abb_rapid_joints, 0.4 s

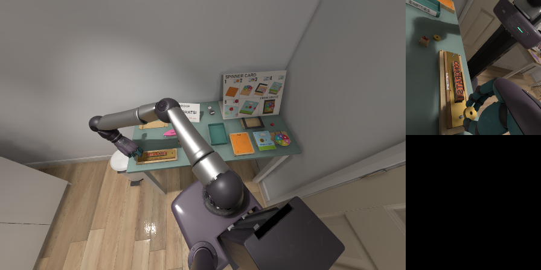R joints -3 82 65 58 -53 107 -153, 504 231 77, 0 0 -100, -87 -49 0, 17, tips 15 29 124, 24 61 126, 7 61 125, -10 42 56, -22 41 51. Torso joints 721. Base. Head -32 56. Camera 3 117 794, 47 -30 -83, -53 -85 0
MoveAbsJ [-3.2,82.3,65.3,57.6,-53.0,106.9,-152.9], vmax, fine, tool0;
g_MoveTo 17.2;
Set_thumb [15.4,29.0,124.3];
Set_index [24.4,61.3,125.5];
Set_middle [6.6,61.2,124.8];
Set_ring [-10.4,42.3,56.1];
Set_little [-21.9,41.1,51.1];
Set_torso [720.8];
Set_base [0.0,0.0,0.0];
Set_head [-32.2,55.9];

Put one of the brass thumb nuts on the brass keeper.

MoveAbsJ [-3.6,84.2,64.2,57.0,-53.9,105.1,-153.5], vmax, fine, tool0;
g_MoveTo 2.4;
Set_thumb [17.0,47.6,119.0];
Set_index [22.7,52.2,122.3];
Set_middle [6.2,53.0,121.3];
Set_ring [-10.7,42.5,56.0];
Set_little [-21.2,40.3,51.8];
